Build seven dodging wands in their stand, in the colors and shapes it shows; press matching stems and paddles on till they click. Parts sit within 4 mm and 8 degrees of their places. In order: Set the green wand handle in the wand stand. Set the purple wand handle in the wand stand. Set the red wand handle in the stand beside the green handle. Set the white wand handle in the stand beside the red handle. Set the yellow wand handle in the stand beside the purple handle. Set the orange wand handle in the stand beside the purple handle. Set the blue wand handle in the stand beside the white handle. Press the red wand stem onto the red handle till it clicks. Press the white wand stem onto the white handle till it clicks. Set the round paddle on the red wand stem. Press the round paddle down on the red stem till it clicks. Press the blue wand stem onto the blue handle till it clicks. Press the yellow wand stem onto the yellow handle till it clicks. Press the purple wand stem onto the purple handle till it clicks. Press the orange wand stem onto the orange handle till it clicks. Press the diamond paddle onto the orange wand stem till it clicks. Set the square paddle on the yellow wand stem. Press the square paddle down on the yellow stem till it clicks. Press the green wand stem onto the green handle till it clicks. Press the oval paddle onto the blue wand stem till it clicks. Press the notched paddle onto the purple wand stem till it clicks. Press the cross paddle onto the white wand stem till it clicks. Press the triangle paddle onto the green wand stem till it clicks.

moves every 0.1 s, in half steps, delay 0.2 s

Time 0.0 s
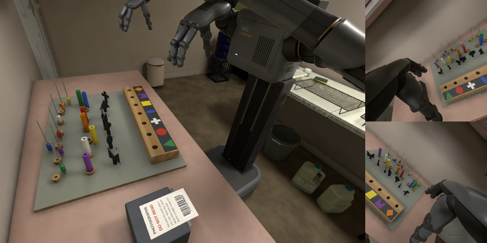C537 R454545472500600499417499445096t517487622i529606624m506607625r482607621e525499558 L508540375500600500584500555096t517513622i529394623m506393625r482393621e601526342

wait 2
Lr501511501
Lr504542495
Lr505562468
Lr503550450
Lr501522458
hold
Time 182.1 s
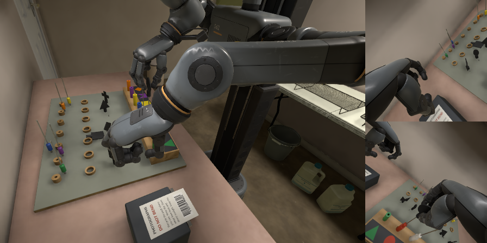C537 R479562372492600494413490452016t517530623i525564624m506562624r487540563e467502468 L481573313500600500599500515020t517479608i526428609m506456574r487460566e594516324

R485430500495504496500
R465440500492506494500
R435486498487508490500m500501500
R412532497481512488500
R406558496480512487500
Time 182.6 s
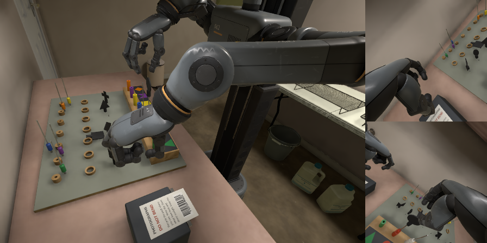C537 R476548372494599491412491454024t517527623i525567624m506567624r487540566e468498472 L481573313499600500599500515020t517479608i526428609m506456574r487460566e594516324

R406562496479512489500
R410564496479514489500
R415564496478514491500
R415566496478512491500
R413568495478512491500
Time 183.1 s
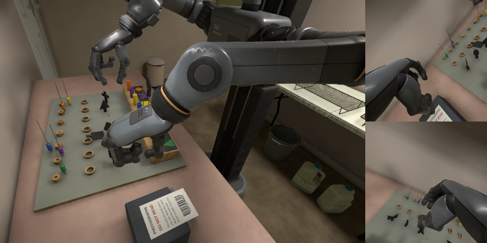C537 R452561370504596474406494466025t517526623i525567624m506568624r487540566e461511481 L480573313500600500599500514020t517479608i526428609m506456574r487460566e594516324

R413570495478514491500
R418570493477512492500
R419570491477512492500
R420570489476514494500
R422572488476514494500
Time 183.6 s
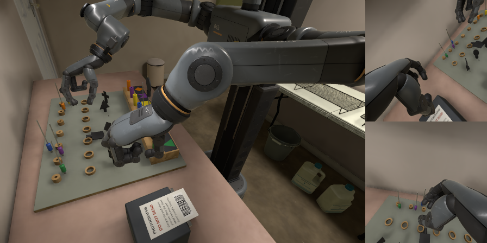C537 R428579368508589454403497478025t517526623i525567624m506568624r487540566e458526484 L480573313500600500599500515020t517479608i526428609m506456574r487460566e594516324

R425574487476514494500
R434570482476512494500
R448564480477512497500
R468550478485510500500
R488534477491506501500
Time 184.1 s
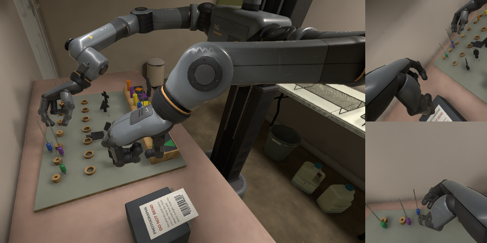C537 R407598364507577436401500490025t517526623i525567624m506568624r487540566e459542479 L480573313500600500599500515020t517479608i526428609m506456574r487460566e594516324

R498516484
hold
R501498498500500500500
hold
hold
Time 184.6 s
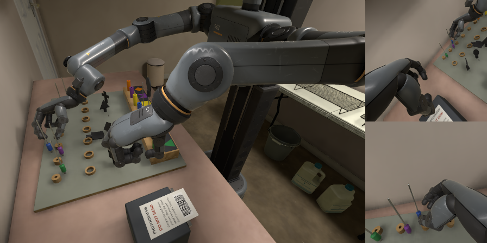C537 R403606360504571430400500495025t517526623i525567624m506568624r487540566e462548472 L481573312500600500599500515020t517479608i526428609m506456574r487460566e594516324

R499508491
R501518483
R502520481
R501516483
R501512487
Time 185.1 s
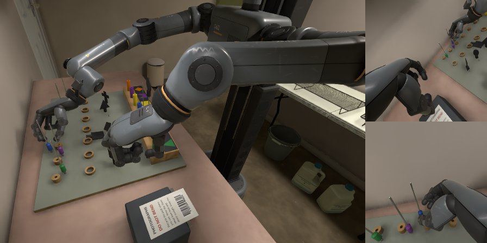C537 R403608358504571430400500494025t517526623i525567624m506568624r487540566e463550469 L481573313500600500599500515020t517479608i526428609m506456574r487460566e594516324

R499510491
hold
R501502498
hold
hold
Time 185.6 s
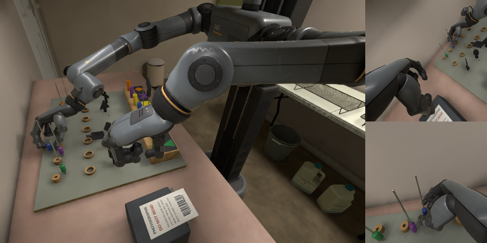C537 R403611355504571430400500494025t517526623i525567625m506568624r487540566e466552465 L481573313500600500599500515020t517479608i526428609m506456574r487460566e594516324

R500498500t500502500i500498500m500498500
Rt500504500i500496500m500496500
Rt500504500i500496500m500496500
Rt500504500i500495500m500495500
Rt500503500i500495500m500495500
Rt500503500i500495500m500495500
